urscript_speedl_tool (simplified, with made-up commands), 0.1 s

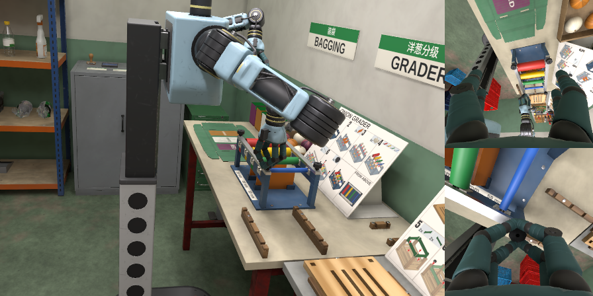R 189 464 1136, -1 100 0, 68 1 -73, 0, tips 19 -6 128, 19 2 127, -19 2 128, -19 -4 128. L 144 259 1599, 0 92 -39, 100 0 -1, 112, tips 19 66 131, 19 -66 131, -19 -66 131, -19 66 131. Base. Camera 620, 3 35 94, 100 -10 0

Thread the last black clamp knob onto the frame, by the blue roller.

right: speedl(in_tool([0.000, 0.000, 0.000, 0.00, 0.00, 0.00]), a=5)
right: rq_move(255)
right: set_thumb([-0.001, -0.032, 0.011])
right: set_index([0.000, 0.043, 0.023])
right: set_middle([0.000, 0.036, 0.017])
right: set_ring([0.000, -0.040, 0.017])
left: speedl(in_tool([0.000, 0.000, 0.000, 0.00, 0.00, 0.00]), a=5)
left: rq_move(17)
left: set_thumb([0.000, -0.060, 0.000])
left: set_index([0.000, 0.060, 0.000])
left: set_middle([0.000, 0.060, 0.000])
left: set_ring([0.000, -0.060, 0.000])
set_base([0.000, 0.000, 0.00])
